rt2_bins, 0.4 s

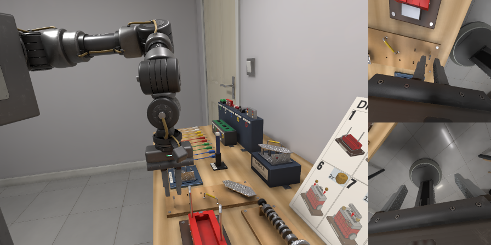R 355 -154 298, 0 0 -100, 0 -100 0, 110. L 523 177 48, 0 0 -100, -90 -44 0, 18. Base. Camera 721 -258 358, -32 91 -27, 95 31 -8

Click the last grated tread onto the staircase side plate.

0 128 128 128 128 128 128 0 128 128 112 128 128 128 213 128 128 128
